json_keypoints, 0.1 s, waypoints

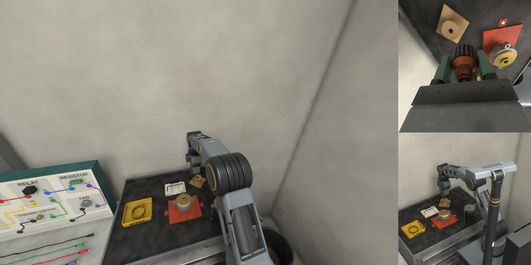R 591 21 157, 0 1 -100, -100 0 0, 51. Base. Camera 30 143 673, 86 -23 -46, -25 -97 0
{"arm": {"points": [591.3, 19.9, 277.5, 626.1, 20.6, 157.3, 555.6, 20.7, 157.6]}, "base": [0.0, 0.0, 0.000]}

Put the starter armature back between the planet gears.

{"arm": {"points": [530.0, 63.2, 302.1, 560.0, 63.3, 182.1, 499.4, 64.1, 182.2]}, "base": [0.6, 0.0, 0.000]}
